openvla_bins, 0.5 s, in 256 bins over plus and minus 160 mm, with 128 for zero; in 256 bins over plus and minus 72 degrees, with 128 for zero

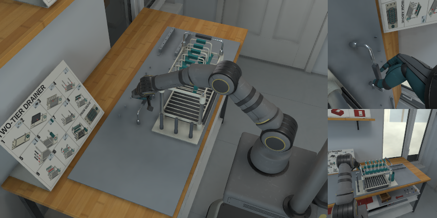R -80 -46 1468, 39 21 90, -90 -10 42, 15, tips 13 20 104, 13 59 106, 5 36 62. Base. Camera 1141, 0 -67 -74

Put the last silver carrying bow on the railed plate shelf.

128 128 128 128 128 128 21 128 132 128 128 123 127 128 128 128 128 128 128
